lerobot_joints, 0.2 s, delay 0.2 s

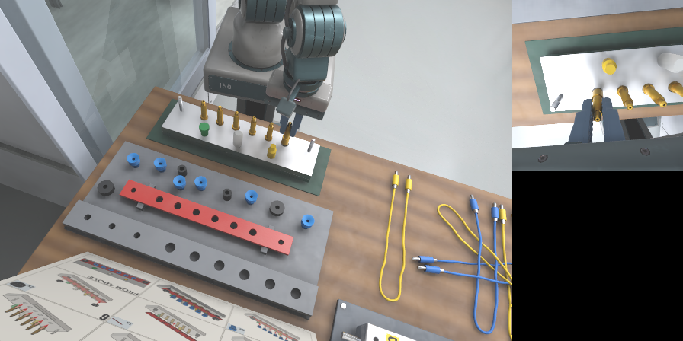R joints -14 6 7 132 -1 42 29, 379 115 78, 0 0 -100, -14 -99 0, 11. Torso joints 474. Camera 812 80 588, -53 -2 -85, -18 98 9
{"j1.pos": -13.6, "j2.pos": 5.5, "j3.pos": 6.5, "j4.pos": 132.0, "j5.pos": -0.9, "j6.pos": 42.3, "j7.pos": 28.5, "grip.pos": 10, "t1.pos": 474.4}

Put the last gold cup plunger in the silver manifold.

{"j1.pos": -13.7, "j2.pos": 6.9, "j3.pos": 6.5, "j4.pos": 132.7, "j5.pos": -1.2, "j6.pos": 40.2, "j7.pos": 28.9, "grip.pos": 0, "t1.pos": 474.4}
